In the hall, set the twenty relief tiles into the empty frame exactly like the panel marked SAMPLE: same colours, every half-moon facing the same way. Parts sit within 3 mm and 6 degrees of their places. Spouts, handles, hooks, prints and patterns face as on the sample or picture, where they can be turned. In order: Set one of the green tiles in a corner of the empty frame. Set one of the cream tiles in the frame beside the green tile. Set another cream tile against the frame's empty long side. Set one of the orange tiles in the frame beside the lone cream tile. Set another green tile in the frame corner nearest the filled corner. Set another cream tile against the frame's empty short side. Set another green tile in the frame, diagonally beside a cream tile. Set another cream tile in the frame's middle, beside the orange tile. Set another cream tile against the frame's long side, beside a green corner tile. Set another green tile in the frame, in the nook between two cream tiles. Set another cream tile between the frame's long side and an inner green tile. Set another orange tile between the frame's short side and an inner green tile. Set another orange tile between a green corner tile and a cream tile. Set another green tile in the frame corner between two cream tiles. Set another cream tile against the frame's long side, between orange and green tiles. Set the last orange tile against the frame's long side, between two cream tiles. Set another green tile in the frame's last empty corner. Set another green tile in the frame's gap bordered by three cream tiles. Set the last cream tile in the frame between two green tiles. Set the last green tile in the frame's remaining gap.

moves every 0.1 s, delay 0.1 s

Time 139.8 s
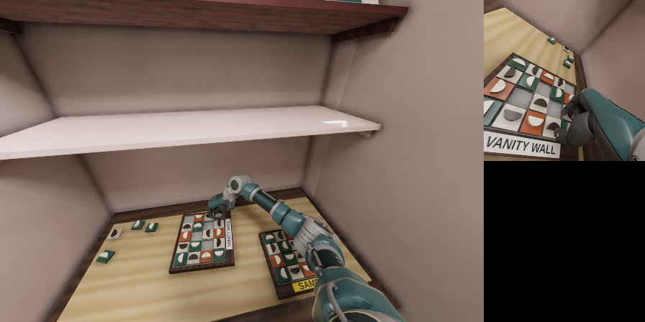C530 R476654382501600500401501515017t515524624i515569626m506544572r490541565l479540558e553610321

R551500521500509500500m500500502l500500501
R550500520500509500500
R551500520500509500500
R551499520501509500500
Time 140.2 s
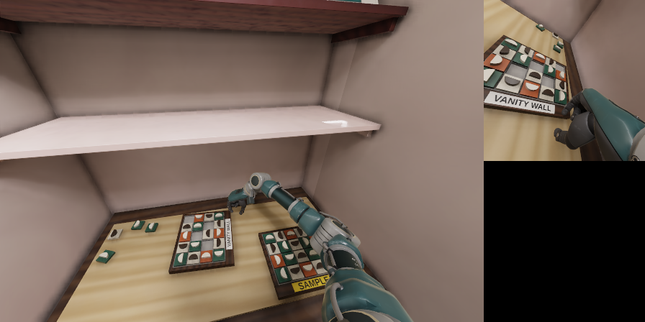C530 R497654391500600499404500528017t515524624i515569626m507543574r490540566l478540559e564607319

R551499520501509500500
R551500520500509499500
R550500521500509499500e508489501
R549500520500508500500
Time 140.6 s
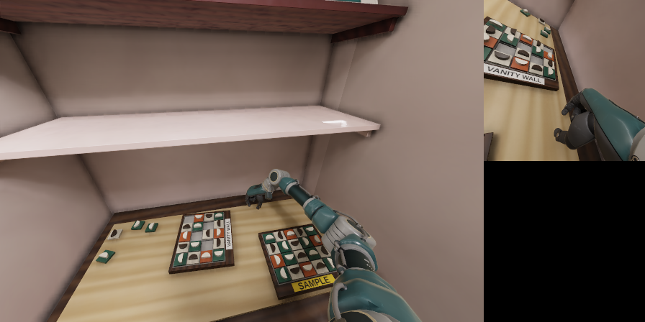C530 R519654400500600500408500540017t515524624i515569626m507543574r490540566l478540559e571604317

R546499518500507500500
R541499516501506500500
R529499511501504499500
R518499505
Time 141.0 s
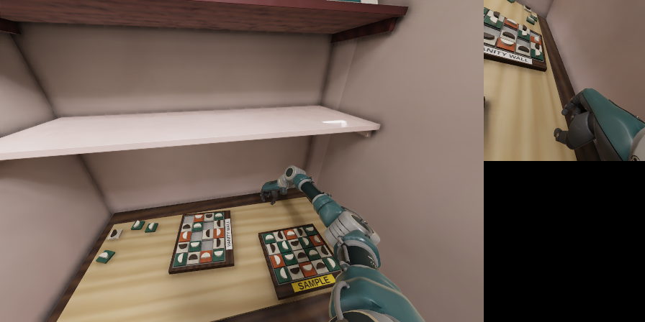C530 R537654408499600500413499549017t515524624i515569626m507543574r490540566l478540559e573600318

R507498501
R502498499500500500500
hold
hold
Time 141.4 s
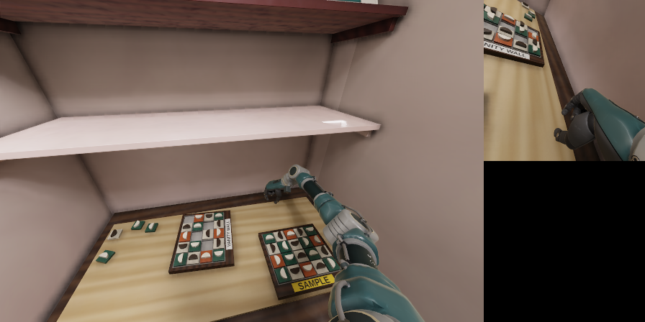C530 R540654410500600500413500550017t515524624i515569626m507543574r490540566l478540559e572599319

hold
hold
hold
R499499497
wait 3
B502503505
